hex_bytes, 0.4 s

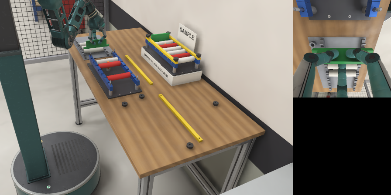R -256 653 1489, -3 100 6, -100 -3 6, 15, tips 0 -18 152, 16 9 152, -10 6 154. Base. Camera 756, 4 57 82, 100 -7 0

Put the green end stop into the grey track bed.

B355C960E800800800FF9800800800800800800800800800800800800
